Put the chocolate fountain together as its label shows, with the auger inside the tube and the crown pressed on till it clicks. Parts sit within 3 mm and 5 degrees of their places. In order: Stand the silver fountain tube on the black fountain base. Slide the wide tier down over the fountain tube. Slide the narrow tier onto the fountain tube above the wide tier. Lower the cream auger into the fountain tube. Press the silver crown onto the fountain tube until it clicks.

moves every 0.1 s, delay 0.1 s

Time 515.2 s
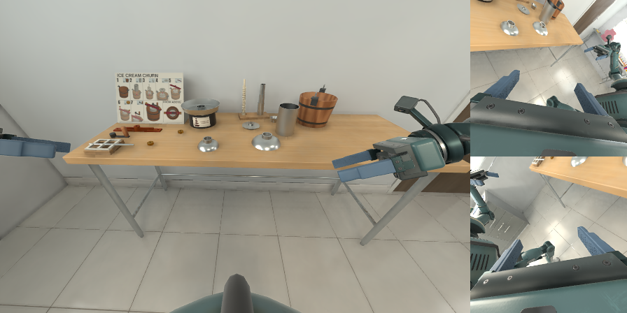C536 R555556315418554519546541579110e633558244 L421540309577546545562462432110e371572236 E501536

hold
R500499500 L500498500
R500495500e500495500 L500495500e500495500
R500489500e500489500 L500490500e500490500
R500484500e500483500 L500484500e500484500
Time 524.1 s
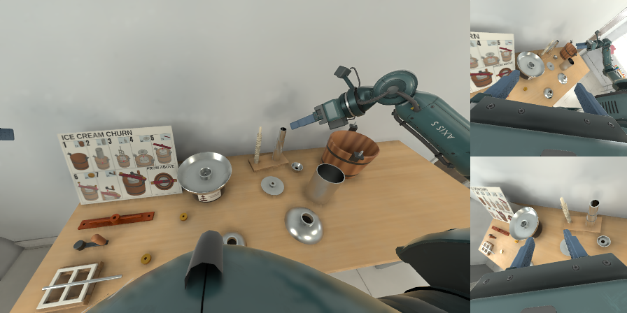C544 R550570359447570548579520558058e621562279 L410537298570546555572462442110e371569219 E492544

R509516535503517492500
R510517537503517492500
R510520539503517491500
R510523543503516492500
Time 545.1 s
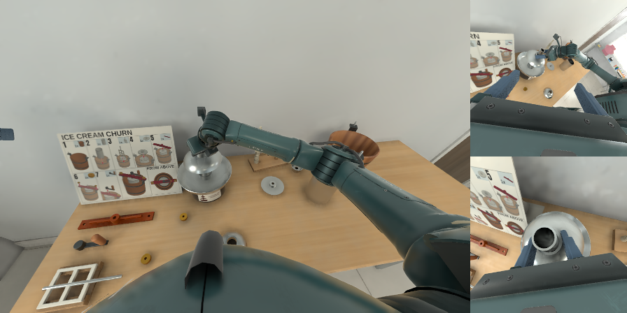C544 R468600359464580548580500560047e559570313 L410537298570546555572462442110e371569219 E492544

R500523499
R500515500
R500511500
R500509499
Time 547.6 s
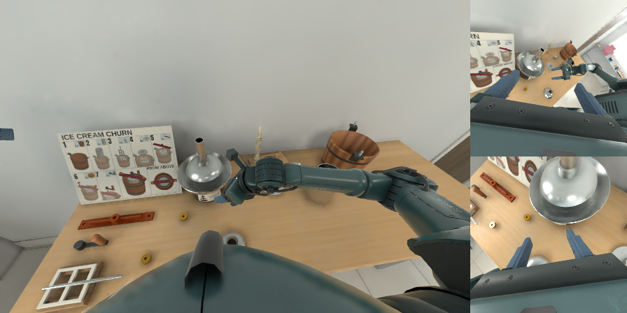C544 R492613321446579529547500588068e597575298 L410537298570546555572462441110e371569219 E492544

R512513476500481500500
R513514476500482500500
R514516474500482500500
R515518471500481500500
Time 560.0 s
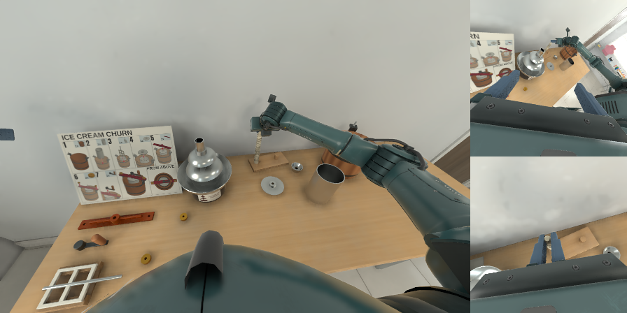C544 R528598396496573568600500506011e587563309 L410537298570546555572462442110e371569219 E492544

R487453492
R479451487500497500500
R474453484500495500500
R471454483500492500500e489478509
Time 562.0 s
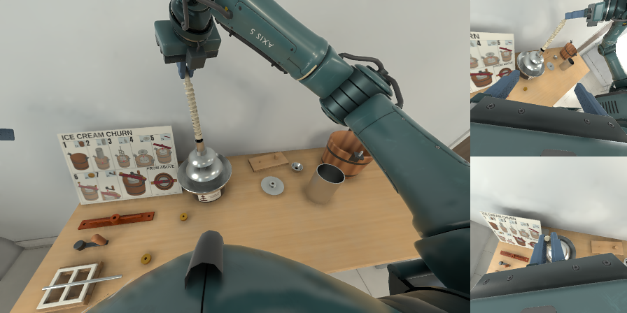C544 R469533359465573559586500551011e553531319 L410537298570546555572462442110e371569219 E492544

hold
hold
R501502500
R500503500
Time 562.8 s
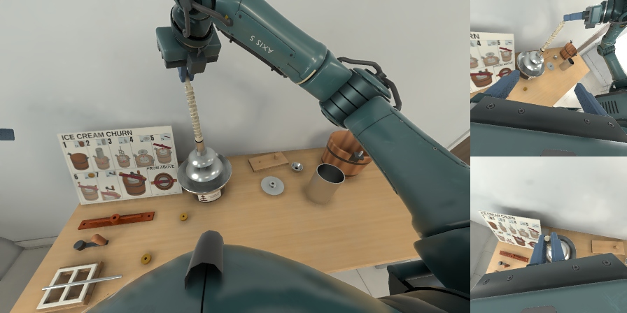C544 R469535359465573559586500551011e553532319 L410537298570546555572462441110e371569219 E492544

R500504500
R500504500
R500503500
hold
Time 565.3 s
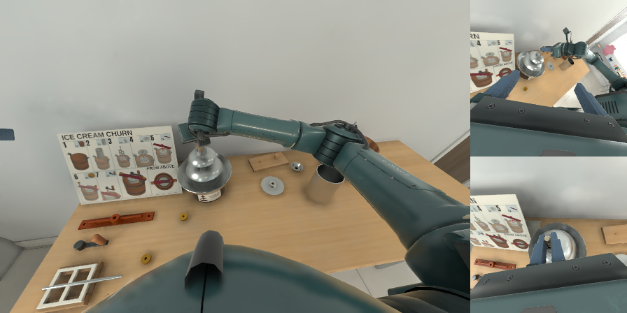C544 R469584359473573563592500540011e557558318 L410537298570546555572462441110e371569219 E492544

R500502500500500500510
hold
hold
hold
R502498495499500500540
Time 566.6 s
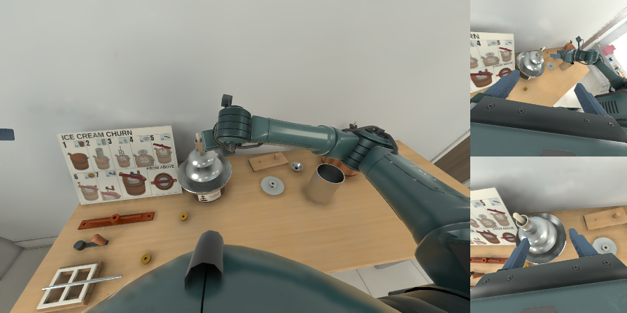C544 R490583348480573565596501528079e574560315 L410537298570546555572462441110e371569219 E492544

R541521497499519500500e521501493
R538520499499519500500e519491496
R536518500498519500500e517486498
R535518502498519501500e514485498
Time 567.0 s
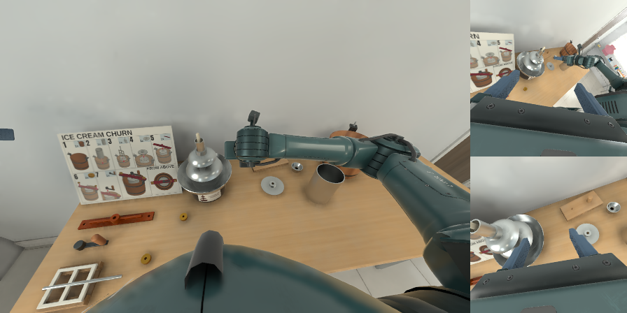C544 R509592347499574567600502500079e584561312 L410537298570546555572462441110e371569219 E492544

R534518504498519500500e512492497
R532517506498519500500e509492498
R531517507498519500500e509497497
R530516509499519501500e507501496
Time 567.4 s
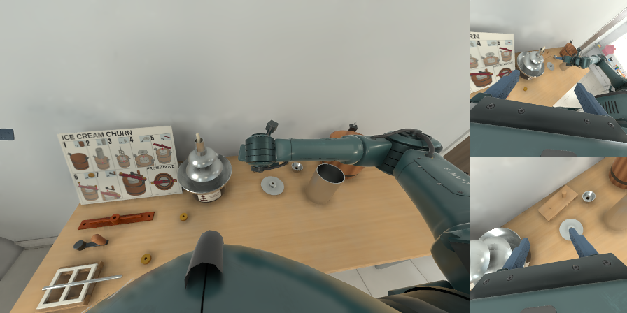C544 R523600348516576563596502472079e589556311 L410537298570546555572462441110e371569219 E492544

R530518510499519501500e506499497
R529517512499519500500e505496499
R528516513498518500500e502500499
R528516515498518500500e500504499
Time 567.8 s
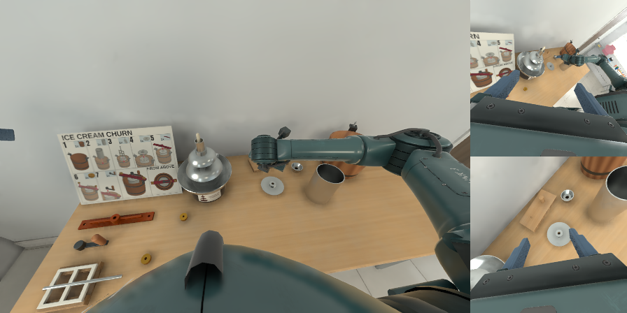C544 R536607353532577555584503446079e591556309 L410537298570546555572462441110e371569219 E492544

R527517517498519501500
R527517519499519501500
R526517520499519500500
R527518522499518500500
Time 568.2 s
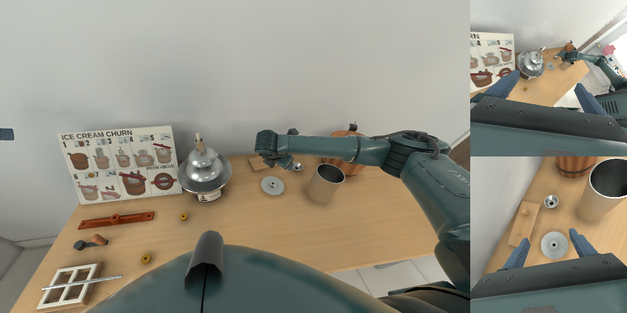C544 R548614360545579542566502425079e591558309 L410537298570546555572462442110e371569219 E492544

R527519525499518501500
R530522527499518501500
R532526529499517500500
R534528530499513500500
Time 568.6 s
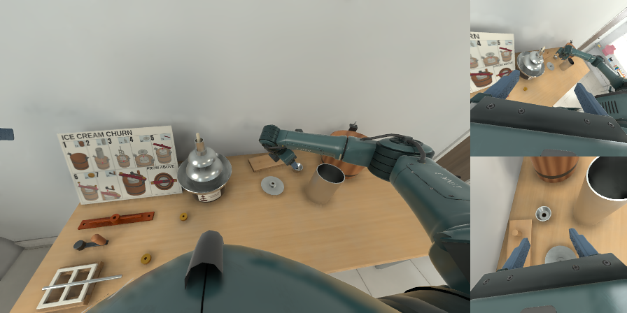C544 R562624372555580524540500408079e585563310 L410537298569546555572462442110e371569219 E492544

R532531529500507500500
R527530523
R519525514501500500500
R510517507
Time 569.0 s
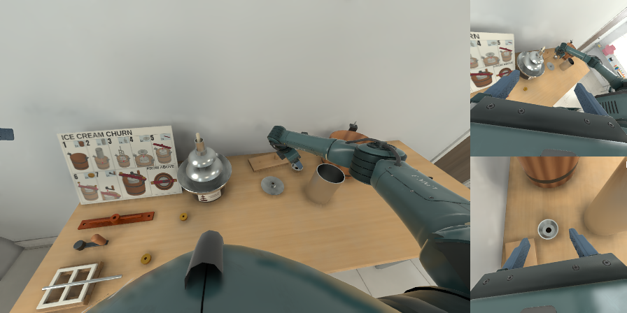C544 R574635382558580518530500405079e579566311 L410537298569546555572462442110e371569219 E492544

R504507503
R500502501
hold
hold
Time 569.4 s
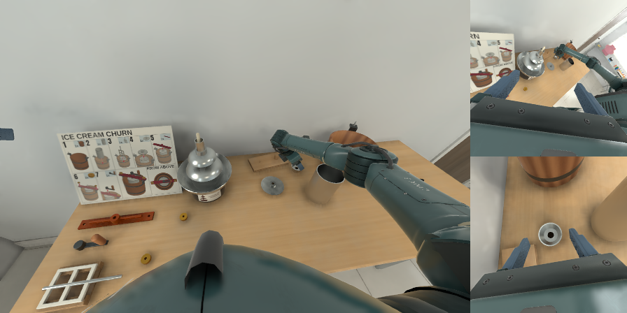C544 R577639383557580519530500405079e577568311 L410537298570546555572462441110e371569219 E492544

hold
R505508501
R510517502
R511521502
R510520502
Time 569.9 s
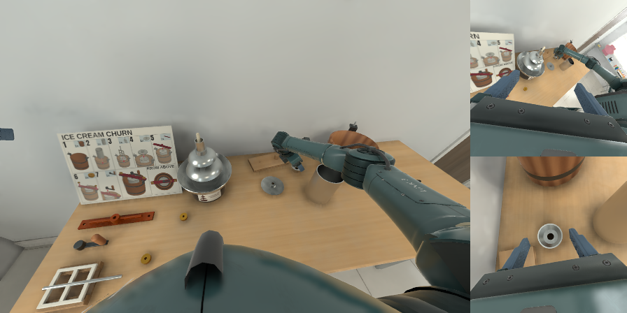C544 R579643384557580519530500405079e576570311 L410537298570546555572462441110e371569219 E492544

R508518502
R507514502
R503508501
R501503500
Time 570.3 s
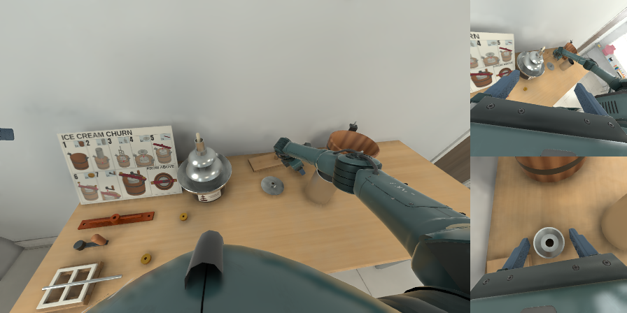C544 R583651385557580519530500405079e571574310 L410537298570546555572462442110e371569219 E492544

hold
R500500500500500500460
R500500500500500500460
R500500500500500500460
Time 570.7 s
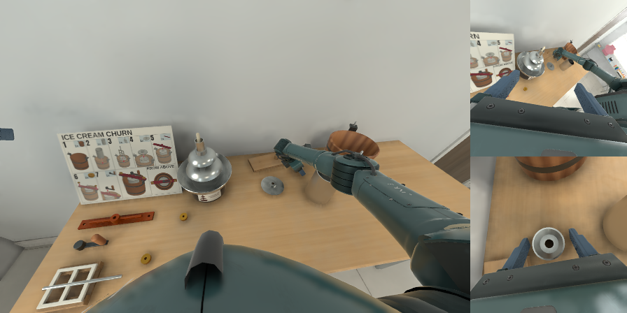C544 R583651385557580519530500405074e571574310 L410537298570546555572462441110e371569219 E492544

R500499500500500500460
R500499500500500500460
R500500500500500500490
R500500500500500500490
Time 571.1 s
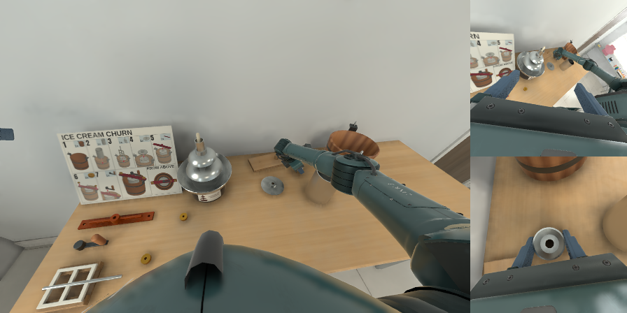C544 R583651385557580519530500405054e571574310 L410537298570546555572462442110e371569219 E492544

R500500500500500500490
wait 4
R497487500
R494474499
R485463496500499500500
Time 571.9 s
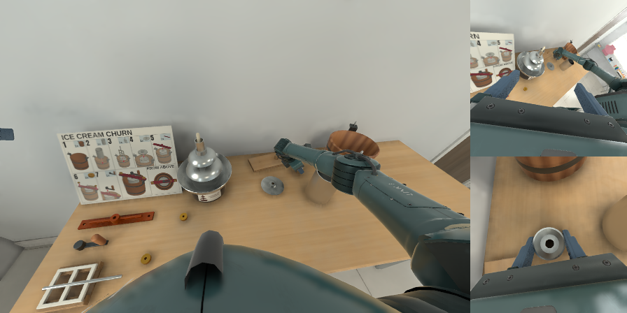C544 R582649385557580519531500405054e572573310 L410537298570546555572462442110e371569219 E492544

R474459493499497500500
R466457492499492500500
R462458492500487500500
R461461492500484500500
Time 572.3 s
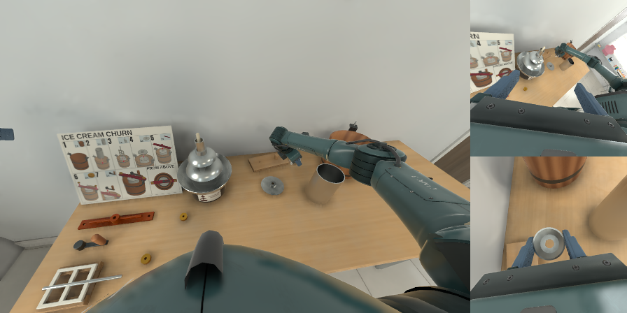C544 R572633382556580522536500407054e581565311 L410537298570546555572462441110e371569219 E492544

R461463493500482500500
R462466493500481500500
R463468494500481500500
R465471494500481500500e500484504
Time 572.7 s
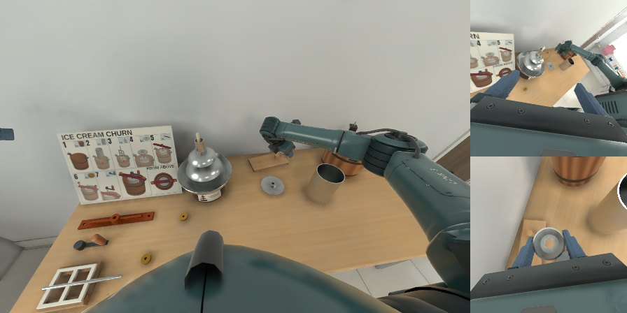C544 R556617379548580536559501419054e585559312 L410537298570546555572462441110e371569219 E492544

R466473494500481500500
R467474494500481500500
R467475494500481500500
R466475493500481500500
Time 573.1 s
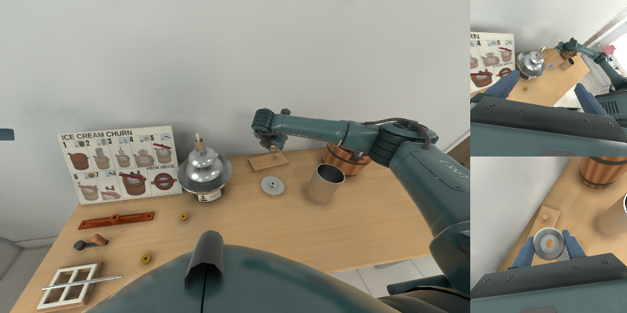C544 R541605377537580548579500439054e585553313 L410537298570546555572462441110e371569219 E492544

R466476493500481500500
R465477493500481500500
R464478493500481500500
R464478492500482500500
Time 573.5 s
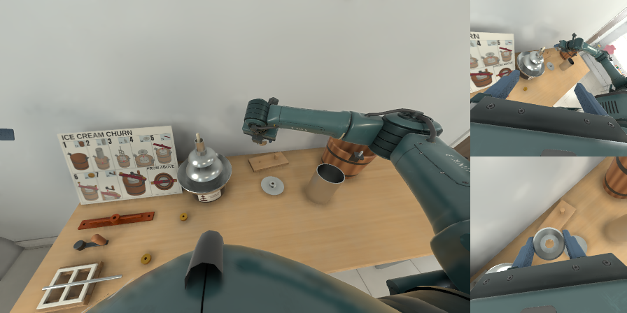C544 R526594374522580556593500464054e583548314 L410537298570546555572462441110e371569219 E492544

R463479492500482500500
R461479491500481500500
R459479491500481500500e486487505
R456478490500481500500
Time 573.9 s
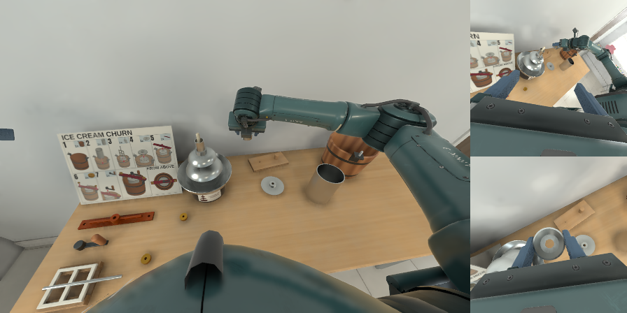C544 R510585370506580560600500491054e579545316 L410537298570546555572462442110e371569219 E492544

R454479489500481500500
R451479487500482501500
R449479487500484501500
R448481487500487500500
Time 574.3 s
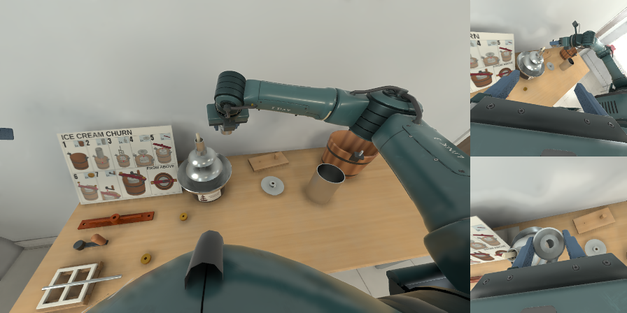C544 R487575365487580559598500522054e566538319 L410536298570546555572462442110e371569219 E492544

R452485488500491500500
R467497491
R482507495
R494508498
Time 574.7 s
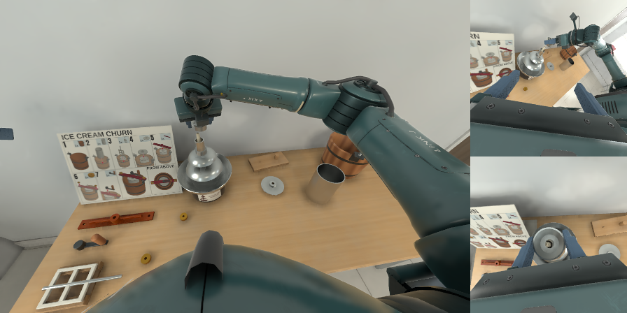C544 R471570361481580557595500532054e555536320 L410536298570546555572462442110e371569219 E492544

hold
R500500500
hold
R500501500
R499506501
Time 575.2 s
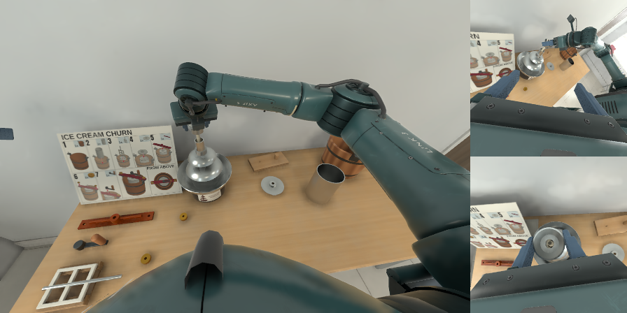C544 R469572360481580557595500532054e553537320 L410536298570546555572462441110e371569219 E492544

R498512501
R498517501
R499520500
R500518500
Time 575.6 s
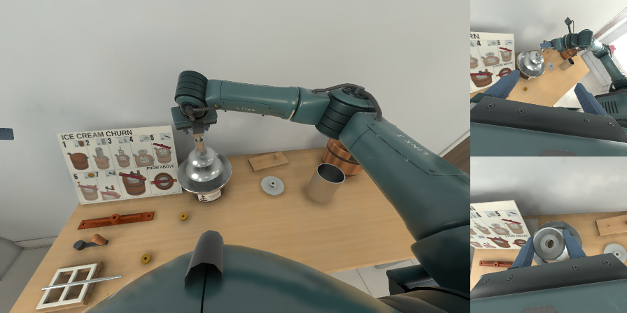C544 R468578361481580557595500532054e553541320 L410536298570546555572462442110e371569219 E492544

R500513500
R500511499
R500510500
R500510500
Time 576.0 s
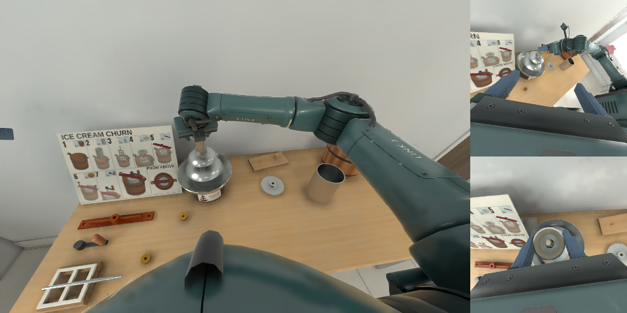C544 R468583360481580557595500532054e553543319 L410536298570546555572462442110e371569219 E492544

R500509500
hold
R499508500
hold
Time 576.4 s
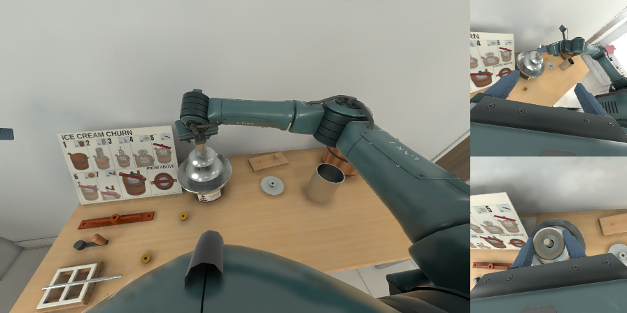C544 R468585361481579558595500532054e553544320 L410536298570546555572462441110e371569219 E492544

hold
R499503499
R499499499
R499498500
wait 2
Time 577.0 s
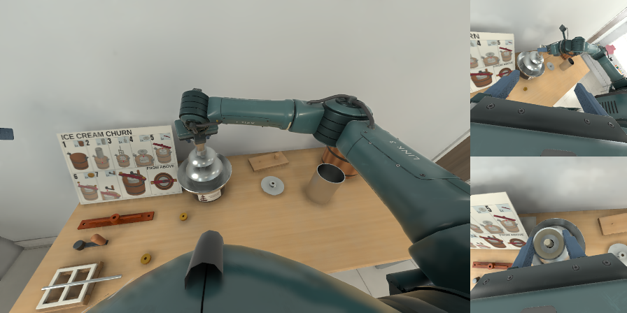C544 R469585360481580557595500532054e553544319 L410536298570546555572462442110e371569219 E492544

R500499499
R500500499500500501511
hold
hold
hold
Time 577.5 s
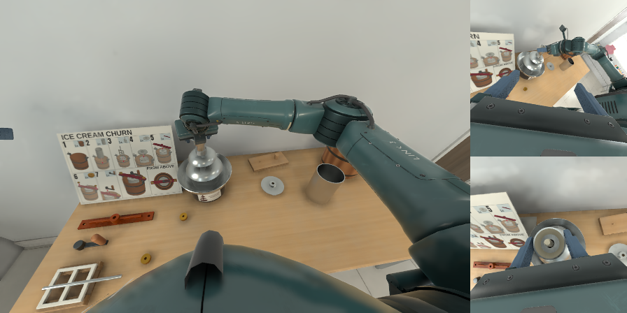C544 R468585360481580557595500532065e553544319 L410536298570546555572462441110e371569219 E492544

R501500499500500500511
R503494494
R505486487
R508478478e508484501
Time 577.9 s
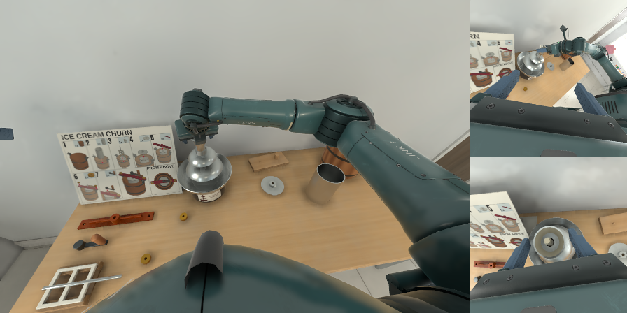C544 R469583359480580557595500532076e555543319 L410536298570546555572462442110e371569219 E492544

R510474471e509482500
R511474467
R512476467
R510480473
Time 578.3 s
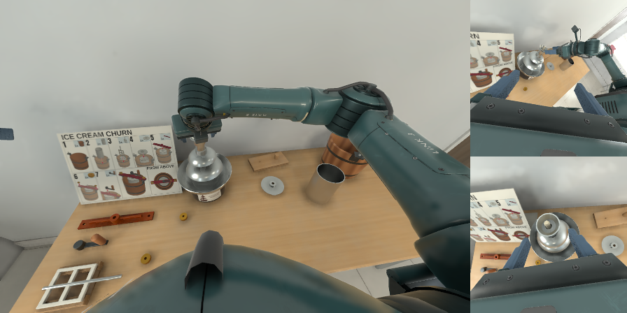C544 R473572346480579557595501532076e559536319 L410536298570546555572462441110e371568219 E492544

R507487481
R503493491
R501498497
hold
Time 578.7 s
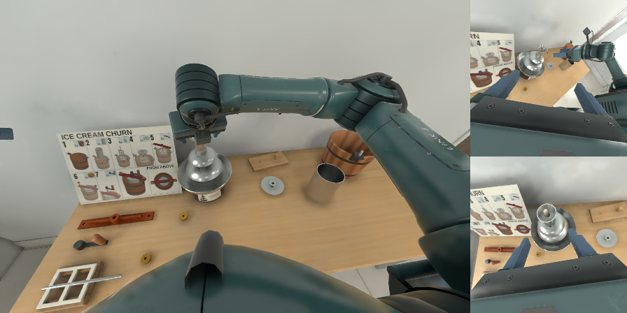C544 R476567339480579557595501532076e560534319 L410536298570546555572462441110e371568219 E492544

hold
hold
hold
hold
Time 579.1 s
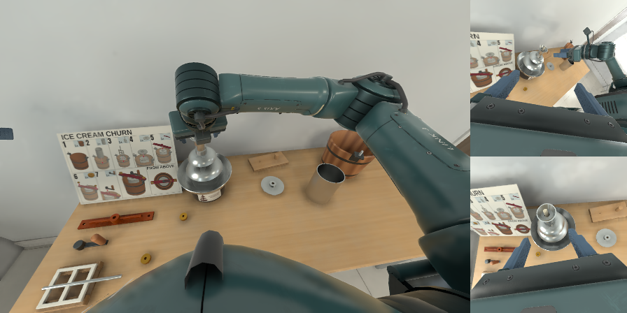C544 R476567339480580557595501532076e560534319 L410536298570546555572462441110e371568219 E492544

hold
hold
hold
hold
